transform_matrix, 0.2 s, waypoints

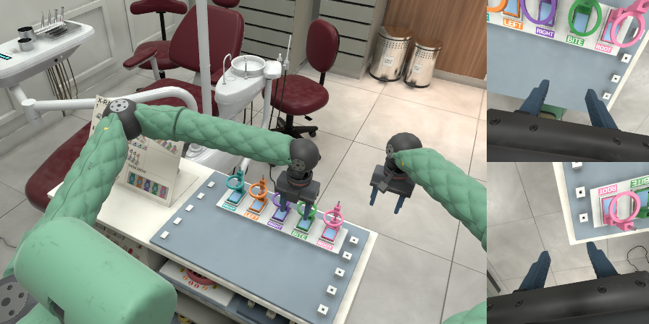R 847 -301 208, 0 0 -100, -3 100 0, 60. L 697 -79 205, 1 0 -100, 3 -100 0, 60. Base. Camera -75 -323 1055, 68 36 -64, 48 -88 1
right matrix: -1.000 -0.025 0.005 0.847 -0.025 1.000 0.003 -0.301 -0.005 0.003 -1.000 0.208; gripper: 0.060
left matrix: 1.000 0.028 0.009 0.697 0.028 -1.000 -0.001 -0.079 0.009 0.001 -1.000 0.205; gripper: 0.060
base: 0.000 0.000 0.000

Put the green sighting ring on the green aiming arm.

right matrix: -1.000 -0.025 0.004 0.847 -0.025 1.000 0.003 -0.301 -0.004 0.003 -1.000 0.208
left matrix: 0.999 0.036 0.000 0.666 0.036 -0.999 -0.001 -0.079 0.000 0.001 -1.000 0.204
